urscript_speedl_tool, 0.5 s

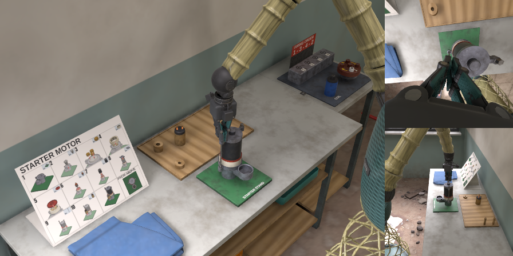R 102 1114 1367, 0 100 -1, 93 1 36, 3. Camera 1358, 0 62 78, 100 0 0

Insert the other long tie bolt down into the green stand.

speedl(in_tool([0.000, 0.000, 0.000, 0.01, 0.02, 1.92]), a=5)
rq_move(255)
